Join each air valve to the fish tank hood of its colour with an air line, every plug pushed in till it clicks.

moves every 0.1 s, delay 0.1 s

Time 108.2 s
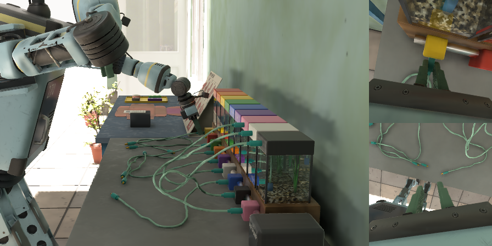C511 R444528599518598510550500413030e454499523 L519602749539592502506500400012e425526761

hold
L504499500500500499500
L501500499499500500518
L500500499
L500500499500500500500
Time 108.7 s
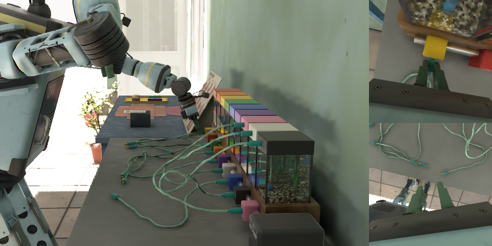C511 R445528599518598510550500413030e454499523 L519602749539592501506499400020e425526761

hold
L499498500
L493489500500502500500e493491506
L486479499500506500500
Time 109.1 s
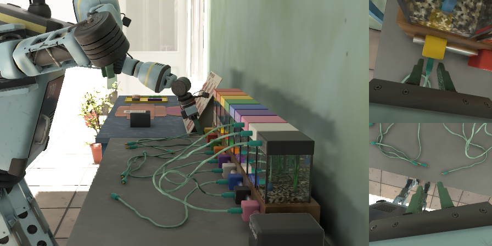C511 R445528599518598510550500413030e454499523 L518601749539592502506500400030e424524762

L479478496500515500500
L474483493500526501500
L474491492500531501500
L475498491500533501500
